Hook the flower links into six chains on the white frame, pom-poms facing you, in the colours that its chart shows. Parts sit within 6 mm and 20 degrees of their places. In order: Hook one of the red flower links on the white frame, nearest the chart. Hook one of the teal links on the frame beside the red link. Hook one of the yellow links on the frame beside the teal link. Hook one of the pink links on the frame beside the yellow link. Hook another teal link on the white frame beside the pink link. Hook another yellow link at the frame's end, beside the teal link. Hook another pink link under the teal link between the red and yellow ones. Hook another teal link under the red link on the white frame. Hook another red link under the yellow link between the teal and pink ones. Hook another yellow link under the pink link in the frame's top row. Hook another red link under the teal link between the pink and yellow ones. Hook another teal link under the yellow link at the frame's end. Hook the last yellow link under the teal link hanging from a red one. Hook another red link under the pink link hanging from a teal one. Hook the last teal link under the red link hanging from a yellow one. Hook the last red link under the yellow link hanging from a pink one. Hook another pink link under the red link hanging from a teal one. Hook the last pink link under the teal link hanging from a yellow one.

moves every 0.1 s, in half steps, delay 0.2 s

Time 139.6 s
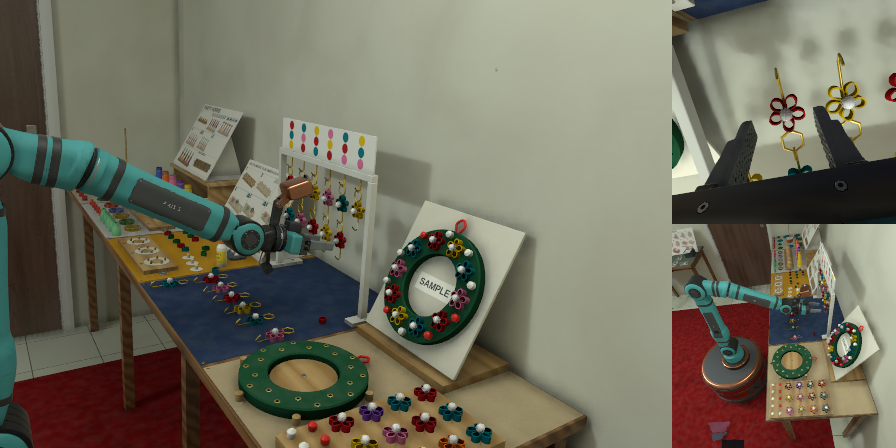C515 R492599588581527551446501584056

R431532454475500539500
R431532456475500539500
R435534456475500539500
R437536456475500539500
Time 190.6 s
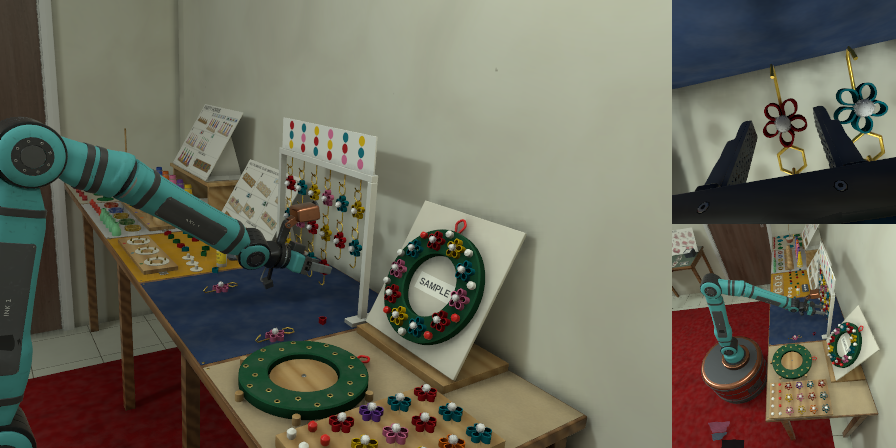C515 R494622611578536551445501584056

R427498472493490532500
R415500475491488538500
R409502481491486540500
R408504487487486540500
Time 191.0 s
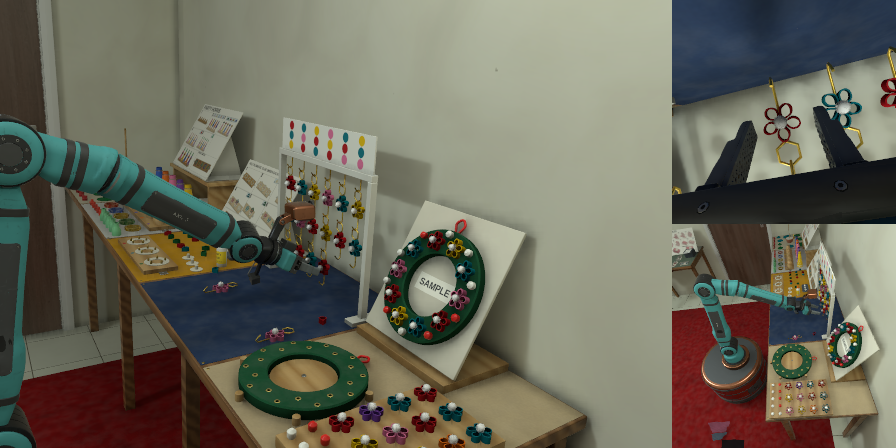C515 R483621606568550554441494581056

R408502493485486540500
R410502499483488539500
R410500505481488539500
R414502507479488539500
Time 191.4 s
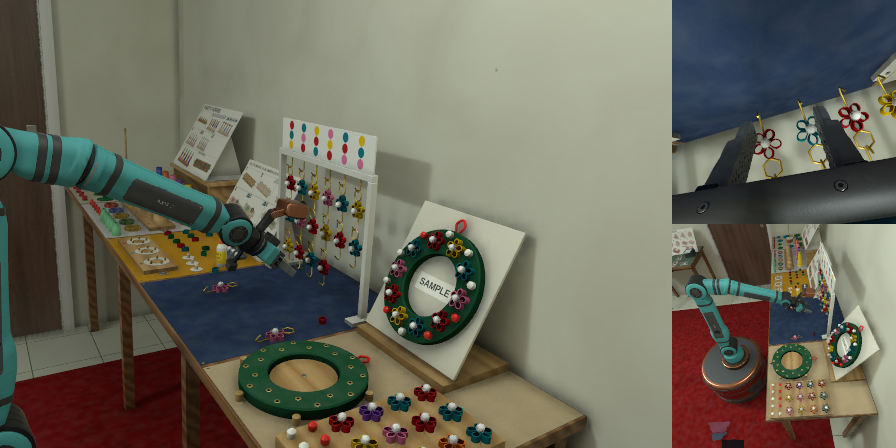C515 R466622605549569553437486576056

R416504509477488537500
R420504511475490535500
R422504511473490535500
R428506512471490533500
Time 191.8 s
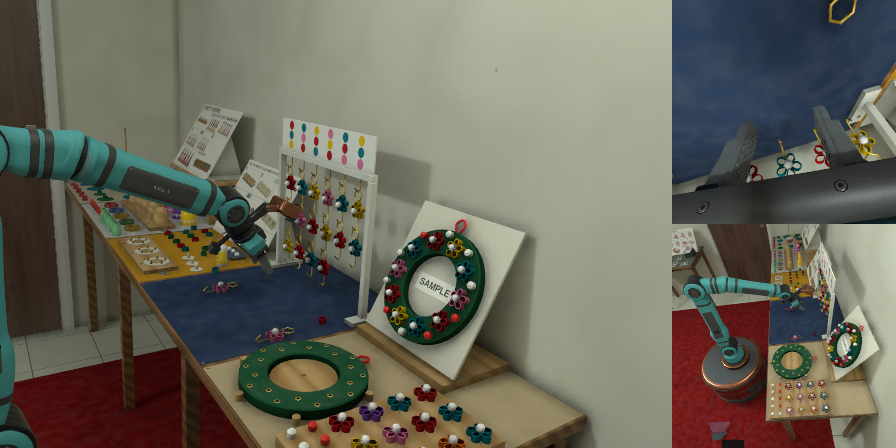C515 R450622606527586544435482574056

R432508512469490533500
R438510512467492531500
R442512510467494529500
R448516508465496529500
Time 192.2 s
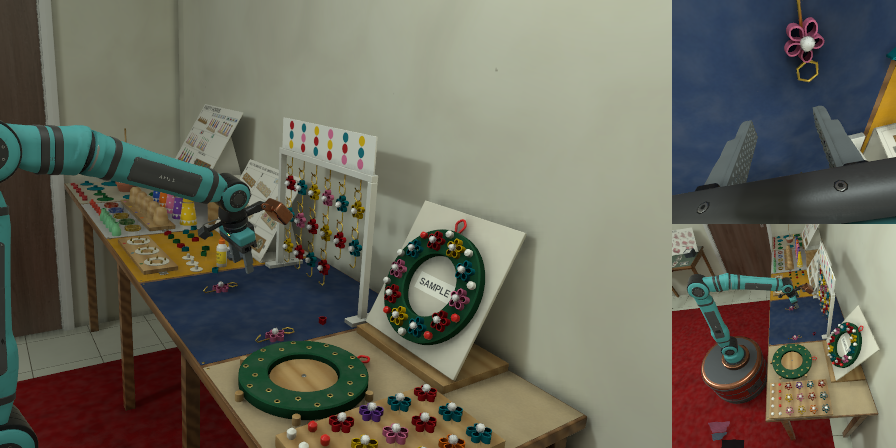C515 R437623608506596527435484574056

R454516509465496527500
R462520507463496527500
R466522505463498525500
R474526503463500523500
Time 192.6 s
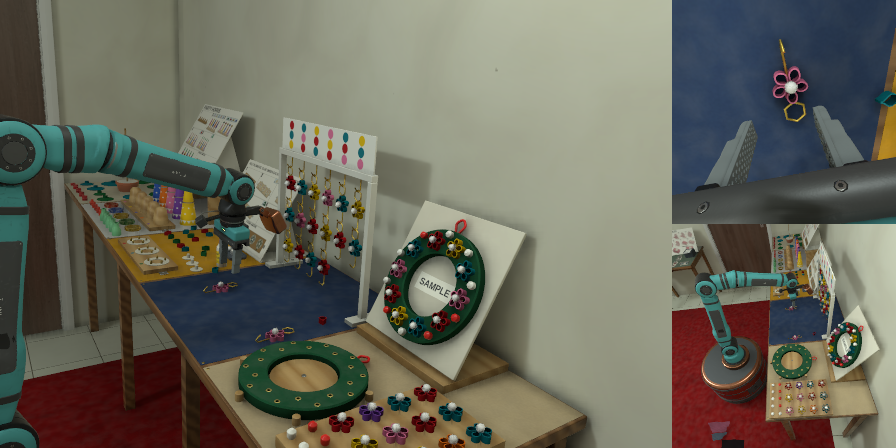C515 R427626610487599502435490575056

R480528503463500521500
R486528502471500517500
R492524500480500511500
R498514498490500506500
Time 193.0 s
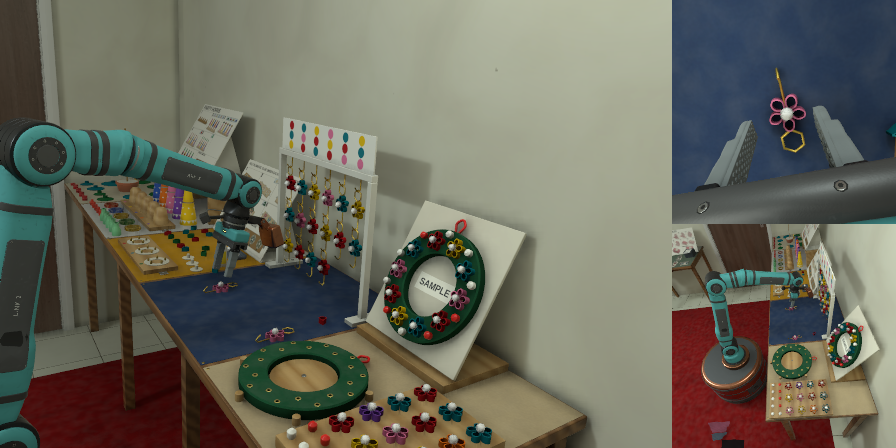C515 R424631610476596482436498577056

R500508498
hold
hold
R498500498
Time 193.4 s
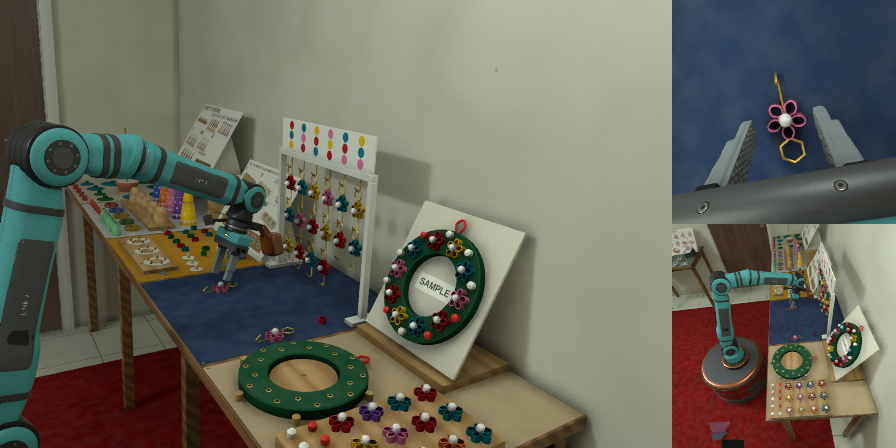C515 R424632610474594478436500577056

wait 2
R500518498
R500534498
R500542498
R498538498500498500500
R498526496
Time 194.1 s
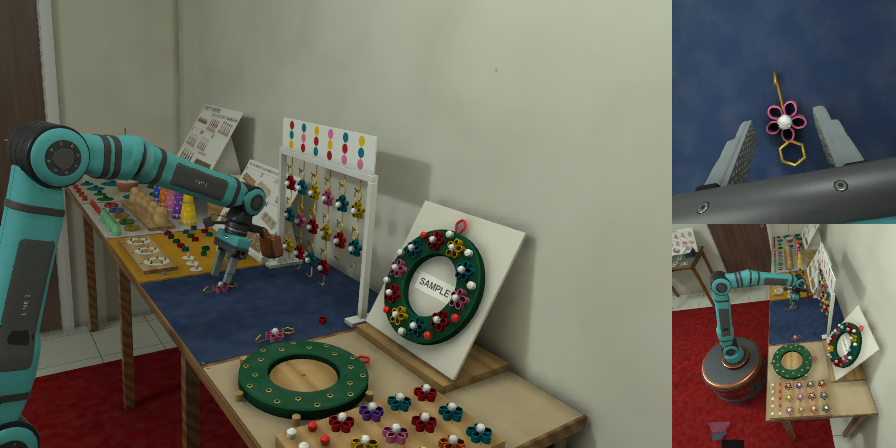C515 R424636610474594478436500577056

R498518498
R500508498
hold
hold
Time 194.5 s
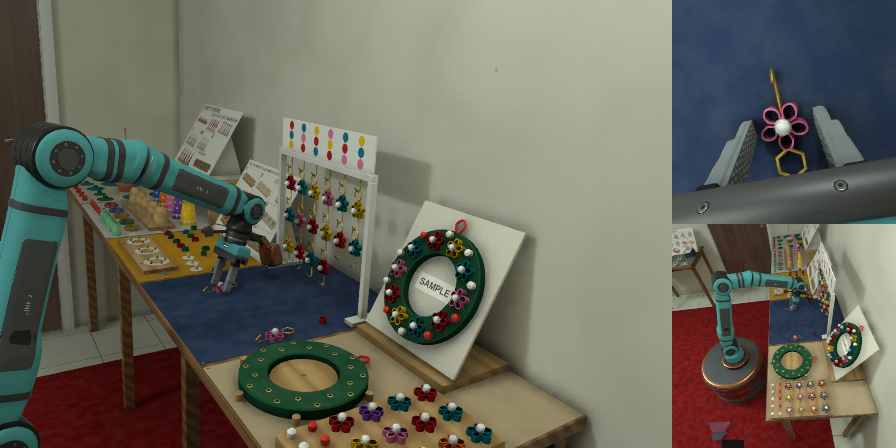C515 R423641610474594478435500576056

R500500498500500500466
hold
hold
hold
hold
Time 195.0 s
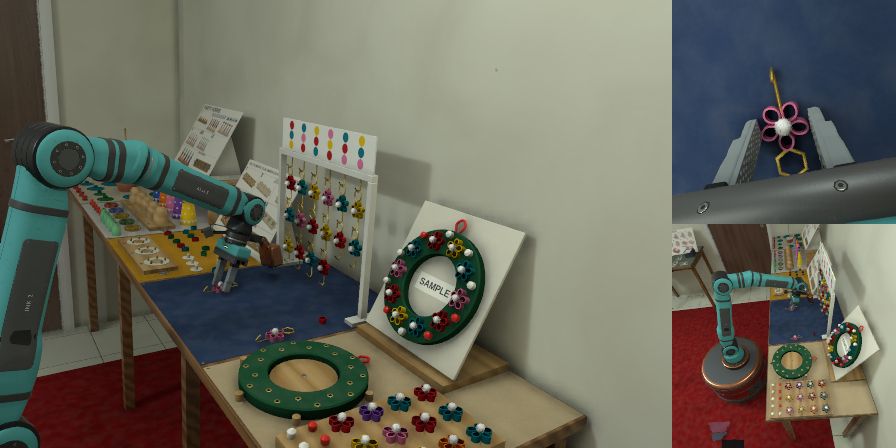C515 R424641610474594477435500576042

hold
hold
hold
hold
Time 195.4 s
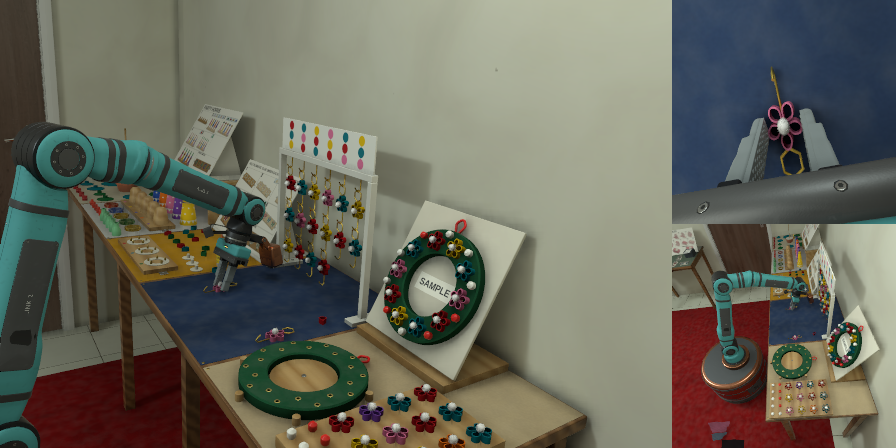C515 R424641610474594477435500576029

hold
R500490498506500496500
R502478496510500492500
R506464494519502485500
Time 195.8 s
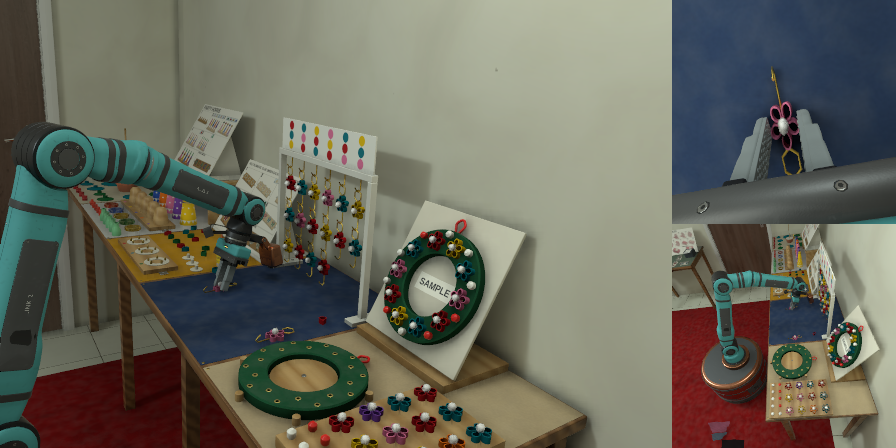C515 R424641610475594478435500576026

R514458492525502479500
R522458491529502473500
R530460487531502471500
R537466483531504469500
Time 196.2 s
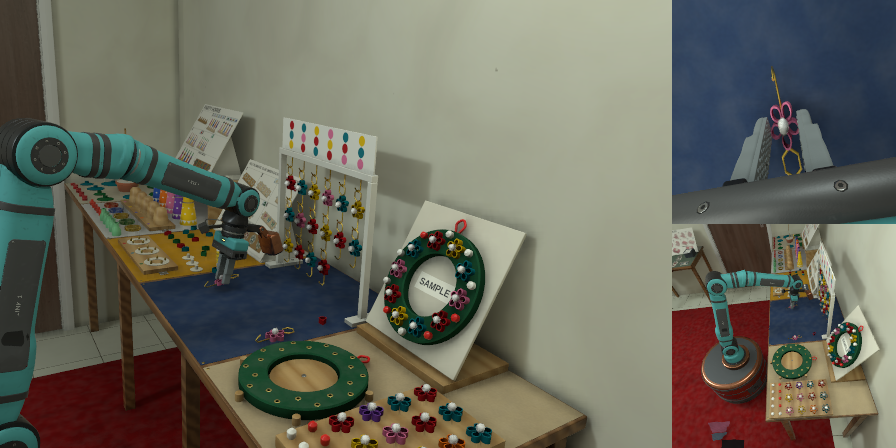C515 R426634609486599492436497577026

R543468481529504469500
R551472478529506469500
R559474476529506469500
R565476472529508467500
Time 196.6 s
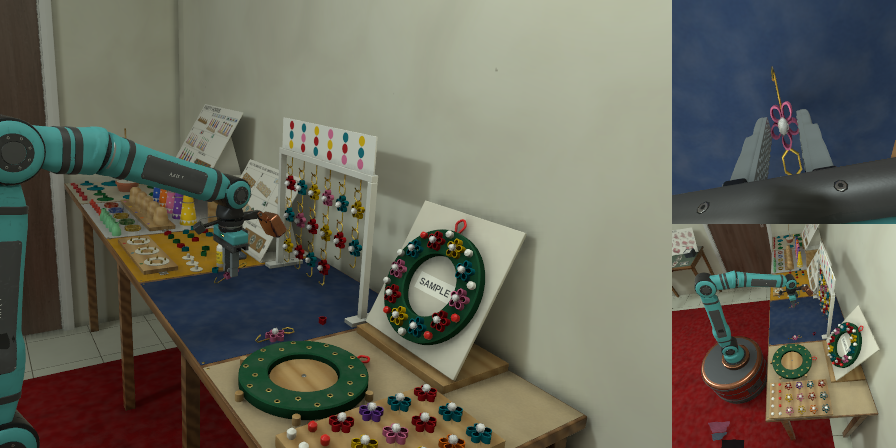C515 R434627607505599511437494577026

R569478470527508465500
R575482468525508465500
R579484467525508465500
R585486467523510465500
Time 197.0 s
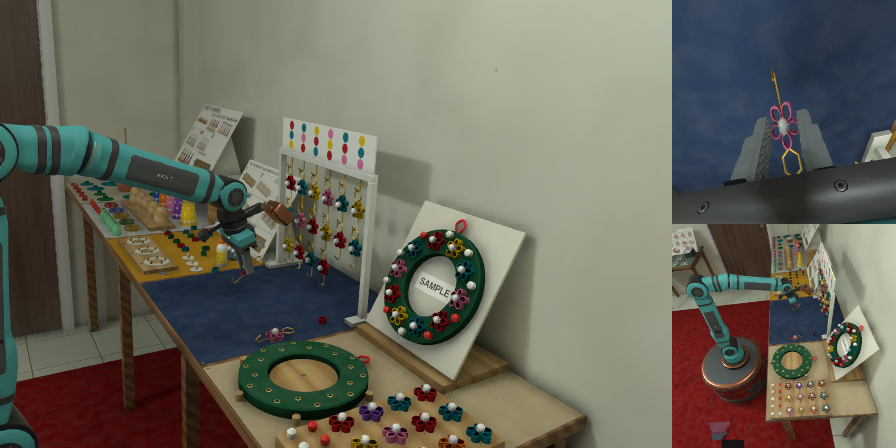C515 R447623602526592528439493579026

R589486465523510465500
R593486465521510463500
R595488465521508463500
R595490469521508461500
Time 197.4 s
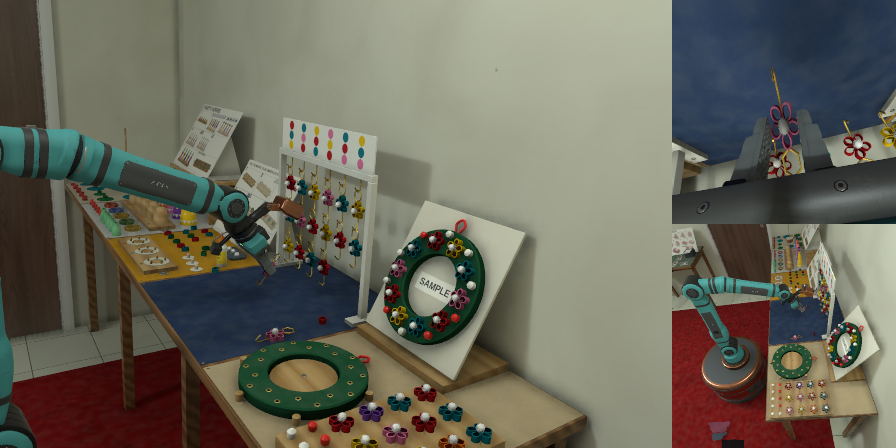C515 R463620596547579539443493582026

R597492473519508461500
R595492479519508461500
R590492487517506463500
R570496490513504470500
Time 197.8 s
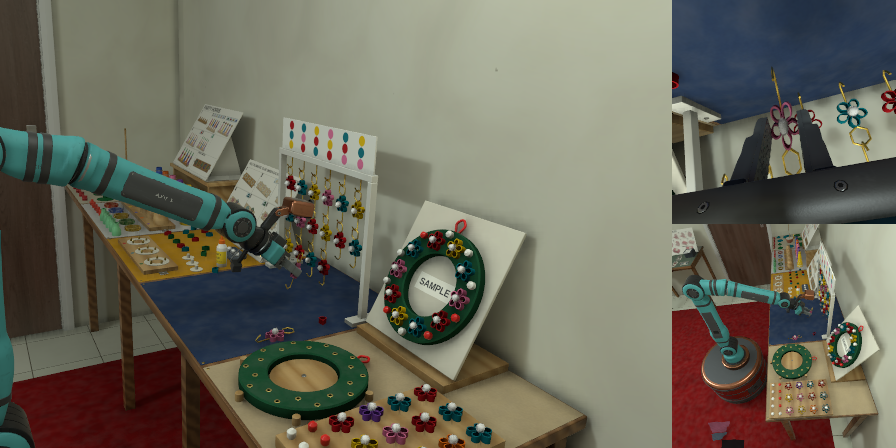C515 R483618591568557546446496584026

R546500495509502478500
R528500499506500486500
R524500503504498488500
R524500505504498490500
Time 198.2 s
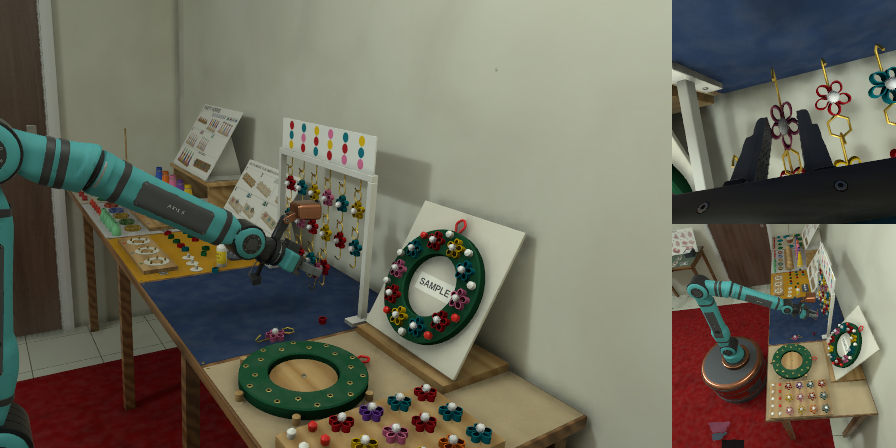C515 R491617591575546548447498585026

R524498503504498488500
R524498505506500488500
R528500507506500488500
R526500509504500490500
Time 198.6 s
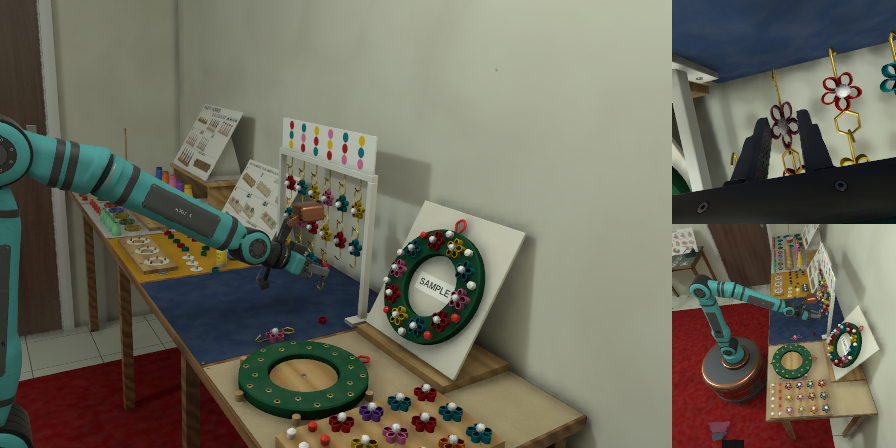C515 R497617592578538550446500584026

hold
R502500502500500496500
hold
R498502500
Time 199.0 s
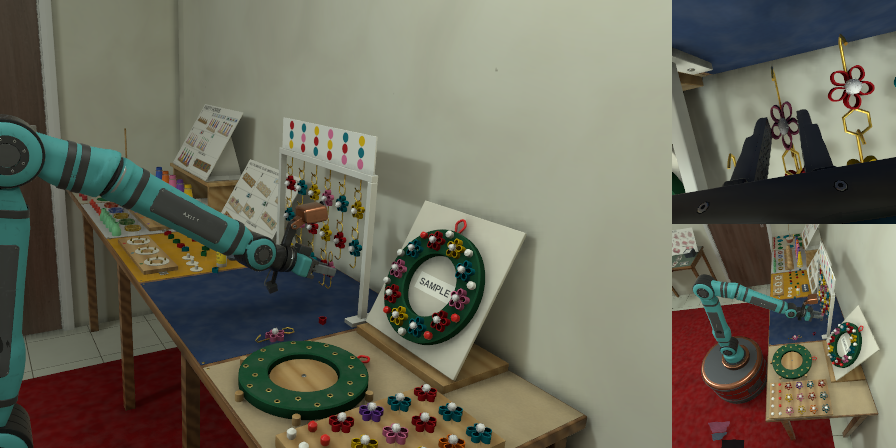C515 R500617593579535551446501584026

hold
R504500502
R514500508
R522504515
R523510517
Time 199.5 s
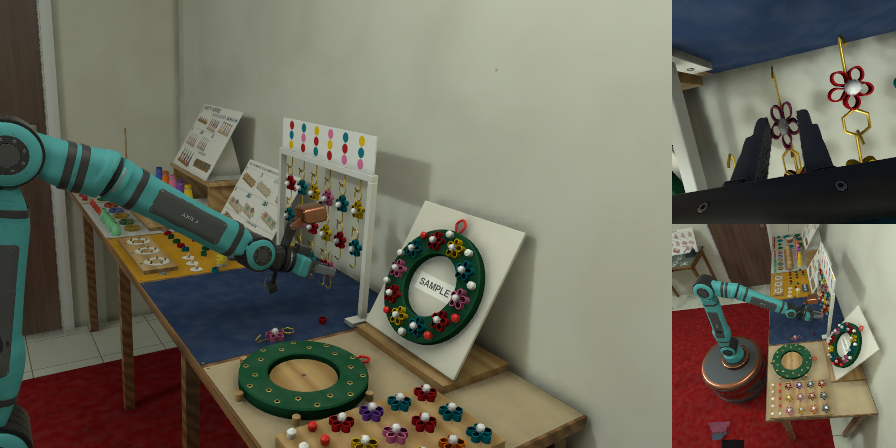C515 R500617593579534551446501584026

R518514513
R512518506
R506518502
R502516500
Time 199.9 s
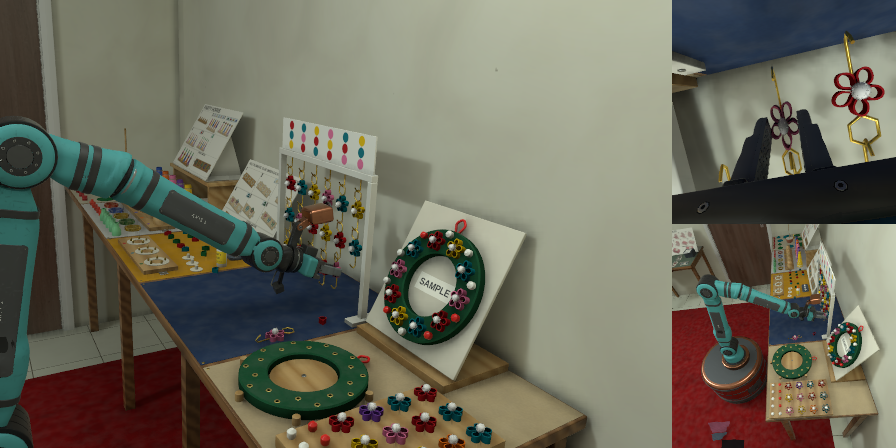C515 R504619596579534551446501584026

R498510500502500500530
hold
R498502500
hold
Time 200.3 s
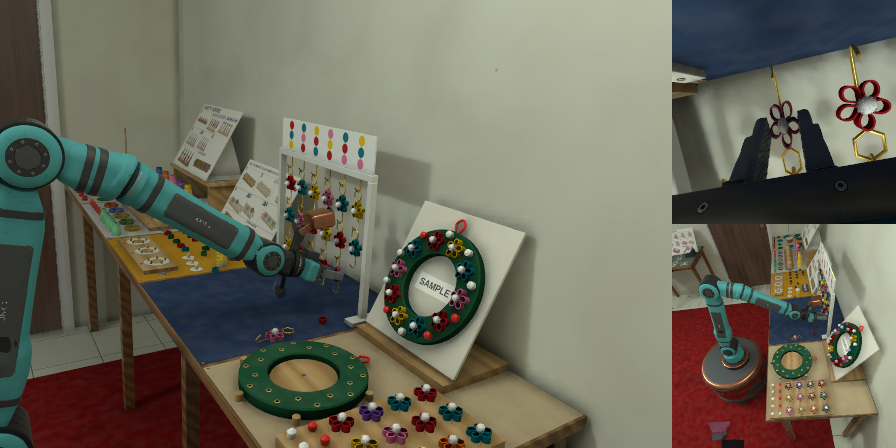C515 R505621597579534551446500584048

hold
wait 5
R484500491496500504500
R471500481492500508500
R453498464484500513500
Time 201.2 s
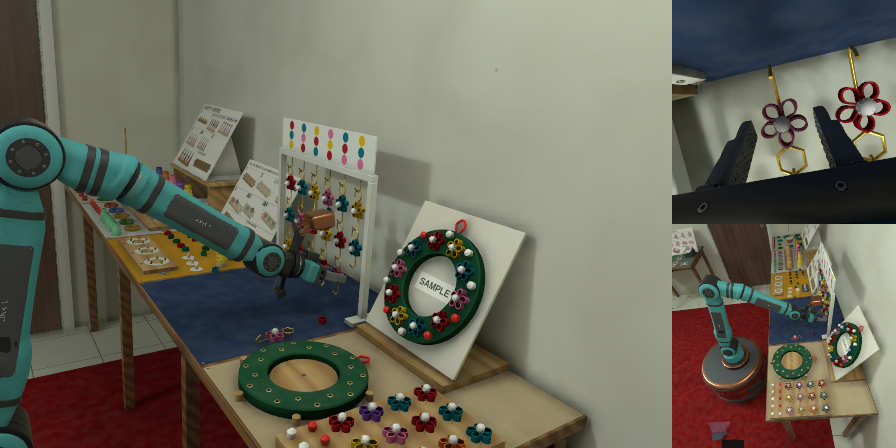C515 R505621597579534551446500584056

R444500452477500521500
R438502442471500527500
R438502436469500529500
R444502434469500531500
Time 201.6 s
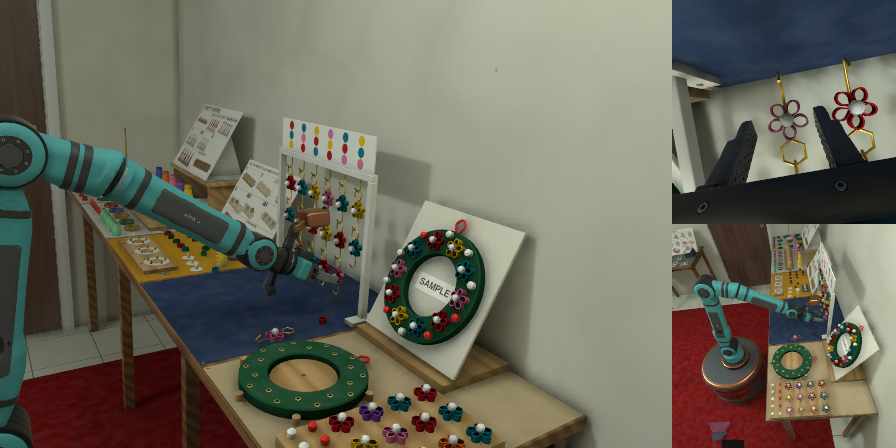C515 R496621590575547547445504584056

R448500432469502531500
R454502432471502533500
R456500433471502533500
R460502435471502533500
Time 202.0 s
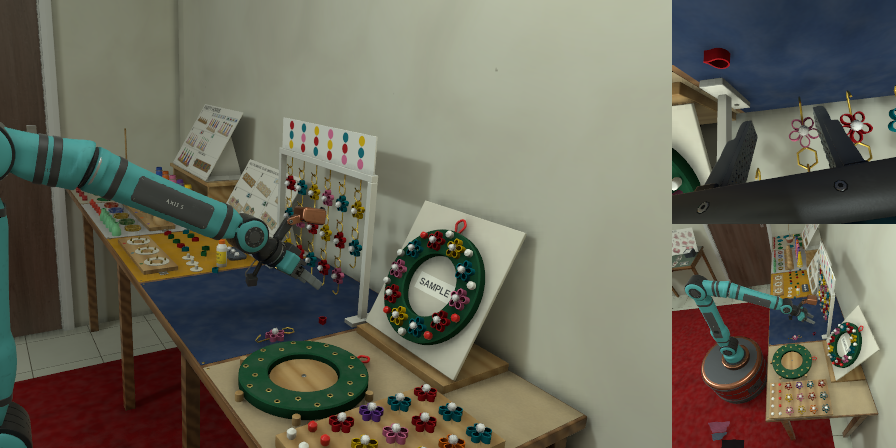C515 R486622577564569535444510582056

R464504435473502533500
R466504437473502535500
R468506439475502535500
R470506443475502535500
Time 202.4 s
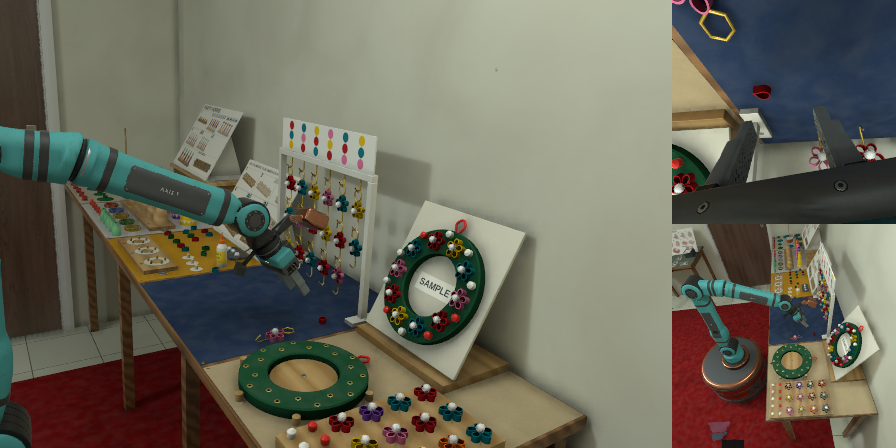C515 R478622564545587518442513581056

R474508447477500537500
R476508453477500537500
R477512457477500537500
R479514459479500537500
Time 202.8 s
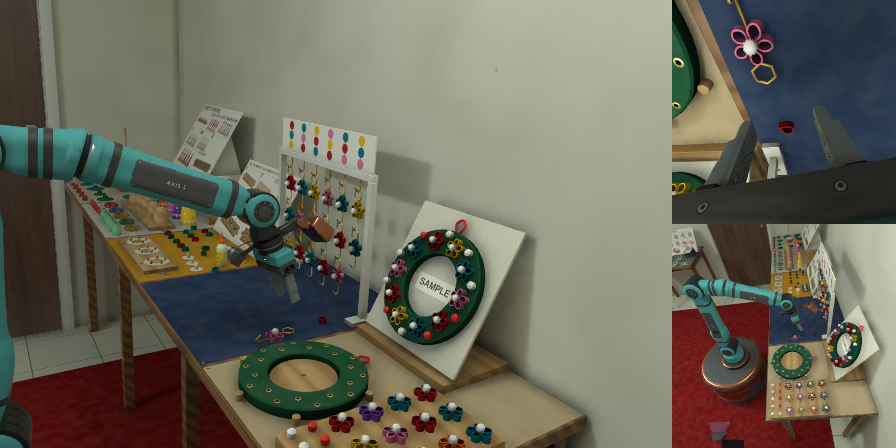C515 R473623554524597504439512579056

R481516463479500539500
R485520469481500539500
R487522476481500539500
R491526482483500539500
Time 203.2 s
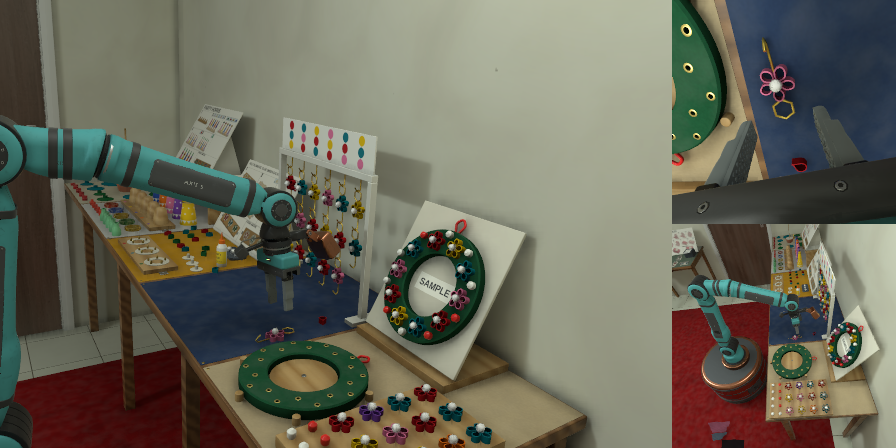C515 R470626546500600490437508577056

R492528486483500537500
R494528492487500528500
R496524496491498520500
R498516498
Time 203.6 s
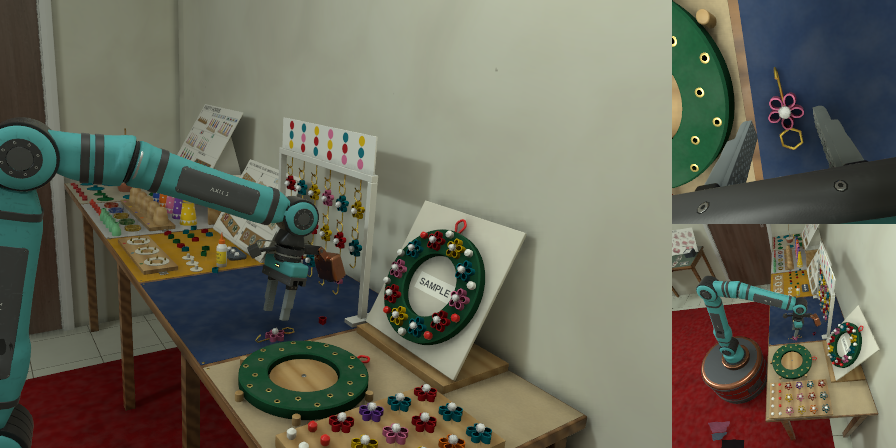C515 R468630544479596481436502577056

R498508498498500504500
hold
hold
hold
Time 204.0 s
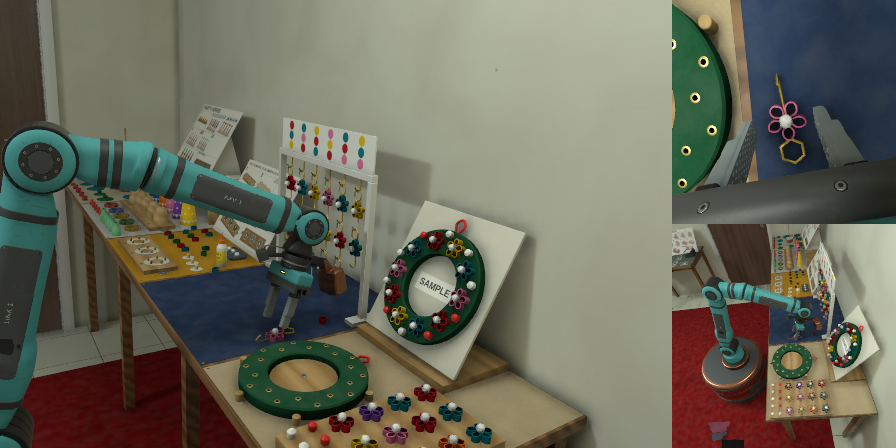C515 R468632543474594478435500576056

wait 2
R500518502
R500536502
R500546502
R500540500
R498528500
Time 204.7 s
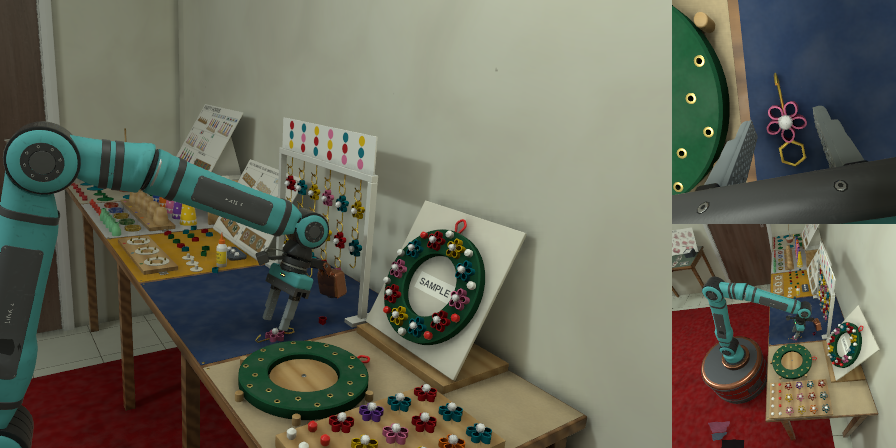C515 R468636544474594478436500576056

R498518500
R498508500
hold
hold
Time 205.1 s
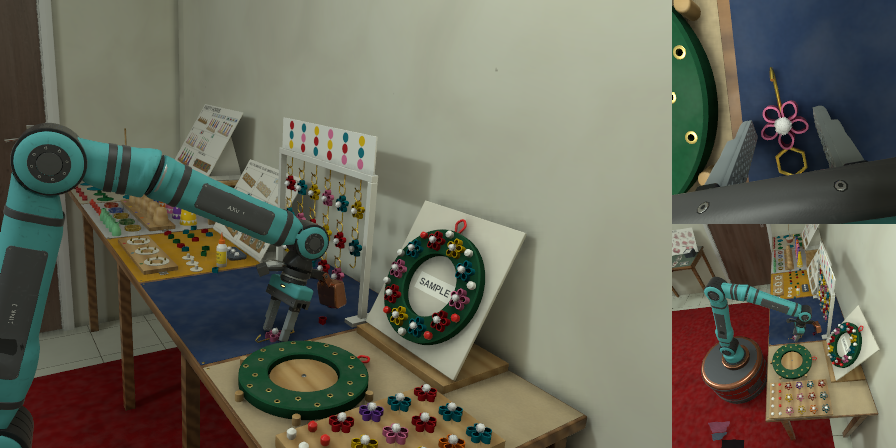C515 R468641544474594478436500576056

R498500500500500500466
hold
hold
hold
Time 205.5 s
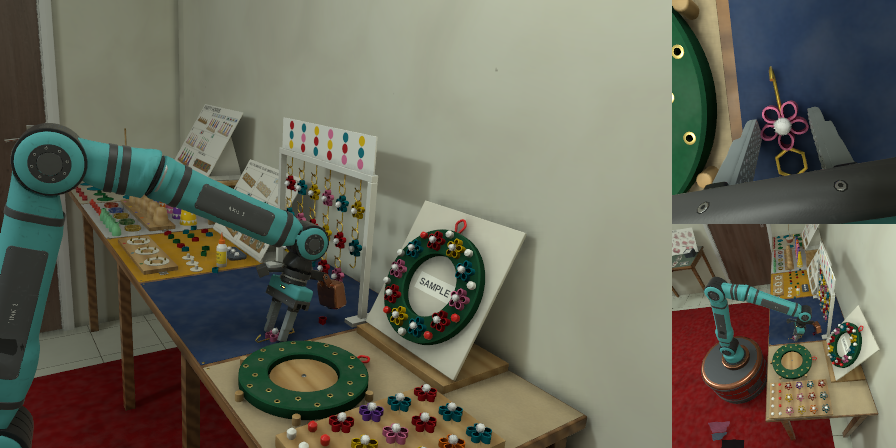C515 R468641544474594478436500576042

hold
hold
hold
hold
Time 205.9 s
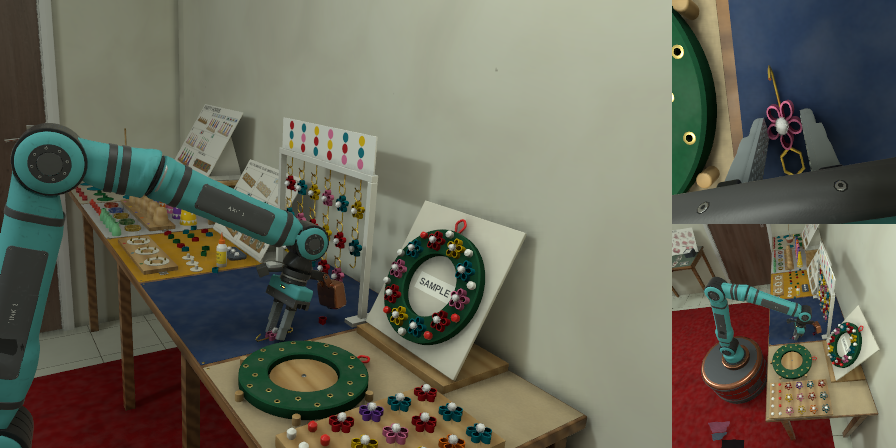C515 R468641544474594478436500576030

hold
hold
R500492500502500494500
R500482502504502486500
R504470504505502474500
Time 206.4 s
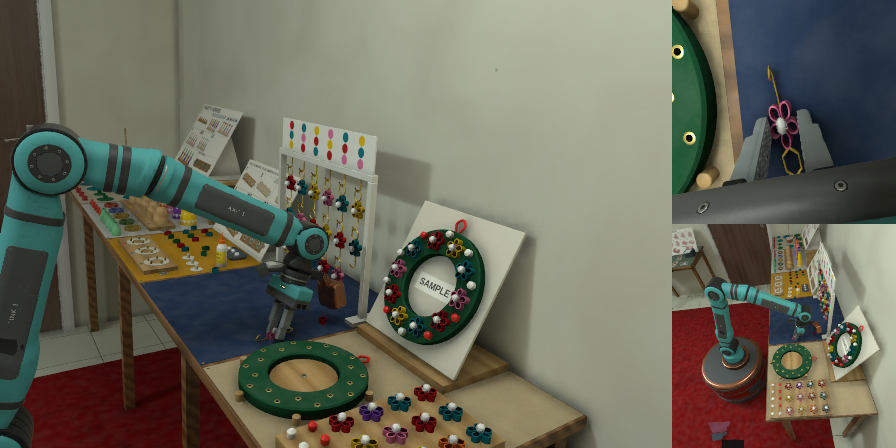C515 R469641544474594478436500576026

R506466506507502466500
R512468510507502460500
R514470512509504456500
R517472517511504456500
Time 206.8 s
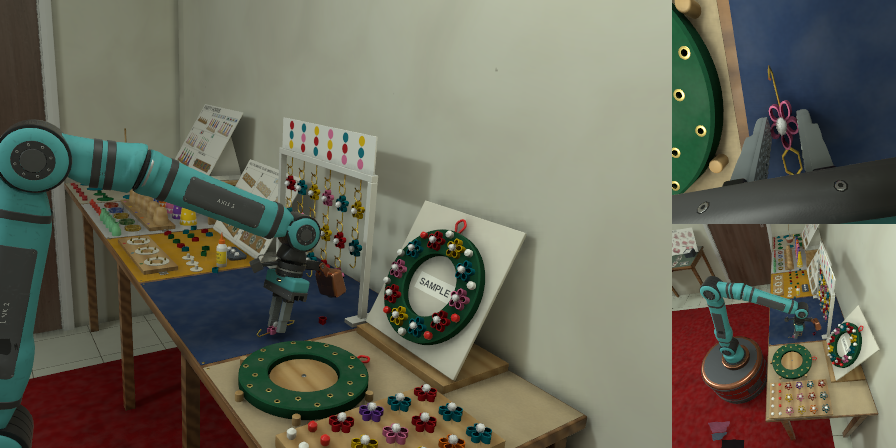C515 R470636544489598482437507577026

R521472519513502456500
R525474523515502456500
R527476525515502456500
R531478529517502459500
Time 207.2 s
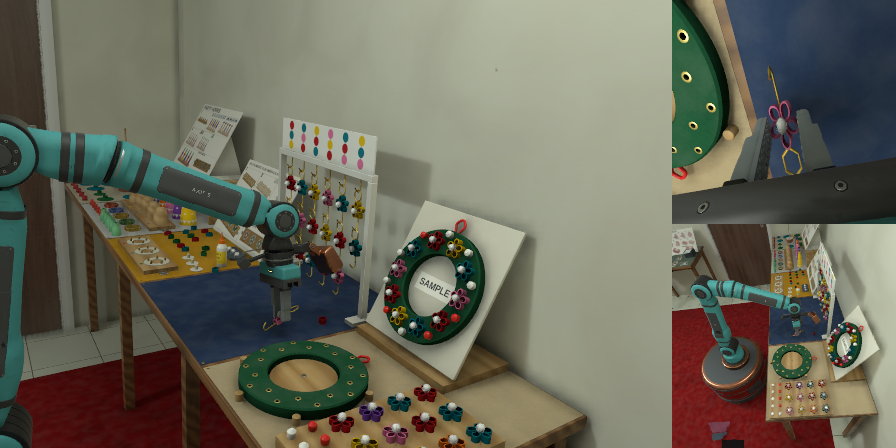C515 R474630548516598489442518580026

R533478531519500459500
R537480535521500459500
R539478537521500461500
R541480537523498461500
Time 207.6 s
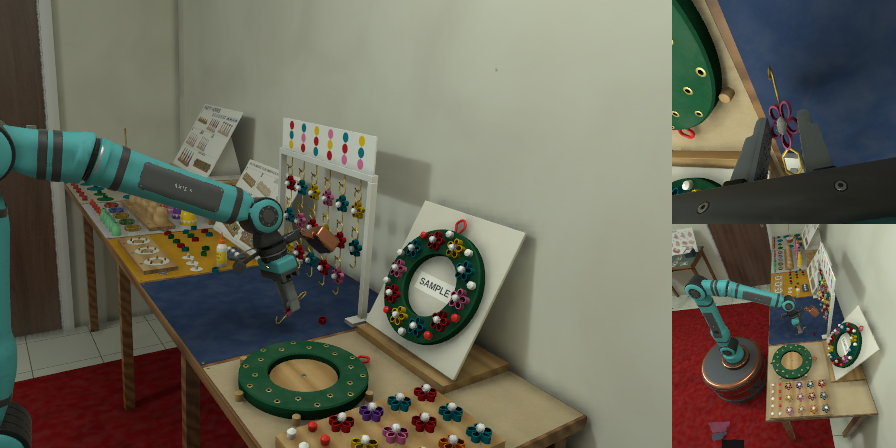C515 R480626553541591500449523583026

R545482539525498463500
R545484541527496463500
R547484544529496465500
R549484544531494467500
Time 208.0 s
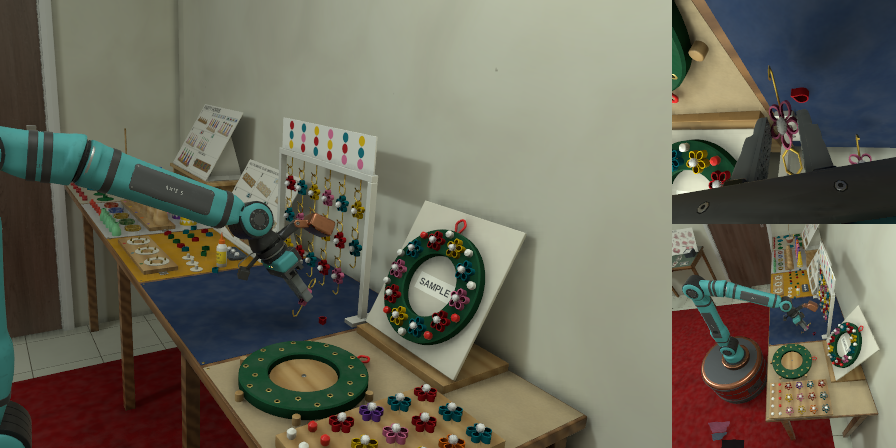C515 R487622561561578513454522586026

R549486542533492469500
R551488542533490471500
R551490542535490473500
R549490540535488475500
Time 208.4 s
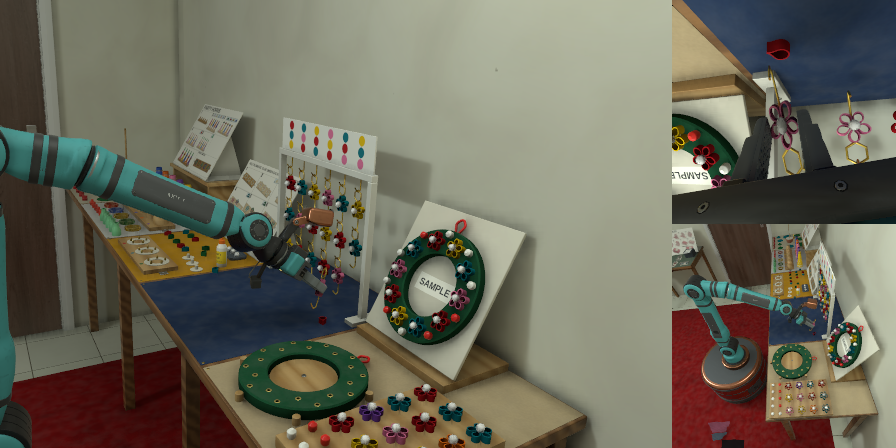C515 R498619570576557532454512588026

R545494535535488477500
R537496529527488483500
R531500523518492489500
R518500515510496494500
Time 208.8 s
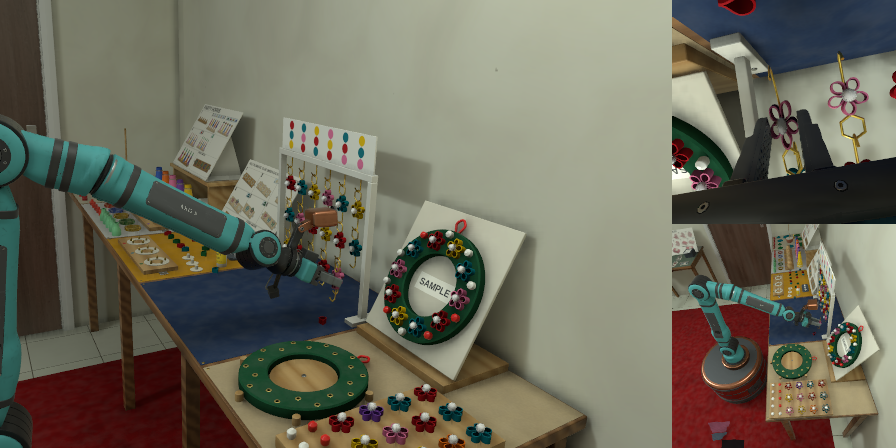C515 R506617577579538548448501586026

hold
R500500500
hold
hold
